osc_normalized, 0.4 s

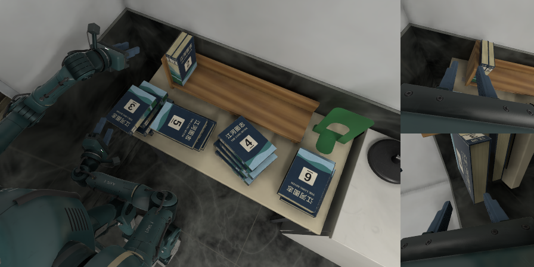R 385 197 890, 92 34 -21, -20 -7 -98, 62. L 628 170 1084, 86 -1 -51, -1 -100 0, 36. Base. Camera 262 -346 1695, 30 23 -92, 48 -88 -7

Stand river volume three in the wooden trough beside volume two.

[0.106, 0.042, -0.105, 0.057, -0.127, 0.011, -0.12, 0.000, 0.000, 0.000, 0.000, 0.000, 0.000, 0.35, 0.000, 0.000, 0.000]
